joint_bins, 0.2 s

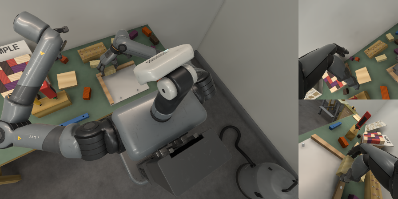R joints 41 31 -41 105 73 -75 -31, 513 24 95, 0 3 -100, -1 100 3, 68, tips 17 5 124, 27 89 125, 6 89 125, -14 42 56. L joints 46 65 -21 124 60 -97 52, 564 224 332, 0 0 -100, -100 0 0, 96, tips 17 13 122, 29 -106 123, 6 -107 125, -13 -41 67. Torso joints 663. Base. Camera -43 147 905, 30 -28 -91, -49 -87 10

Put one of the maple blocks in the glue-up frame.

126 127 126 124 126 132 125 140 128 128 128 128 128 128 128 128 128 128 128 128 128 128 128 128 128 128 128 255 128 128 128 128 128 128 128 128 128 128 128 128 128 128 128 128
